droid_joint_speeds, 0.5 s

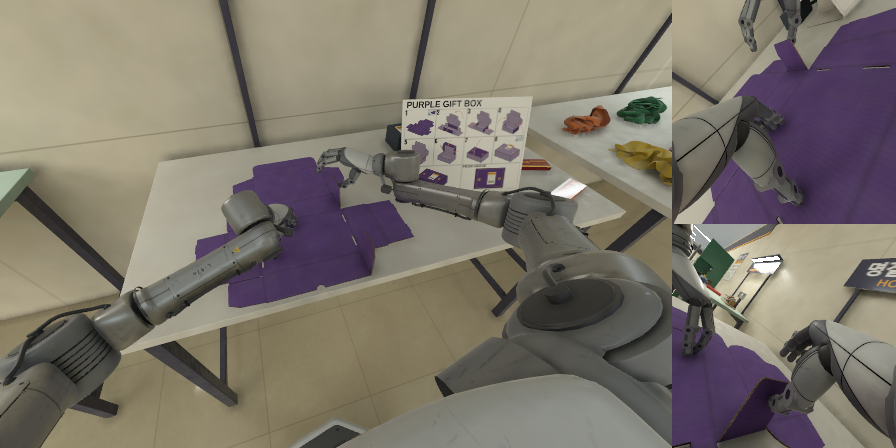R joints 33 61 -48 74 -8 29 71, 735 -336 895, 48 46 -74, 53 52 67, 65, tips 12 10 134, 25 91 135, 6 91 135, -11 92 131. L joints 56 15 -66 91 30 -66 44, 631 -140 816, 3 -1 -100, -76 64 -3, 104, tips 9 11 132, 25 -112 135, 6 -113 135, -11 -113 131. Torso joints 687. Base. Head -27 46. Camera 122 -38 1387, 62 -32 -72, -46 -89 0

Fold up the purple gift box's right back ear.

[0.00, -0.29, -0.03, -0.07, -0.05, -0.17, -0.14, 0.39, 0.000, 0.001, 0.002, 0.000, 0.000, 0.000, 0.000, 0.000, 0.000, 0.000, 0.000, 0.000, 0.00, 0.00, 0.00, 0.00, 0.00, 0.00, 0.00, 0.00, 0.000, 0.000, 0.000, 0.000, 0.000, 0.000, 0.000, 0.000, 0.000, 0.000, 0.000, 0.000, 0.000, 0.000, 0.000, 0.000, 0.00, 0.00]
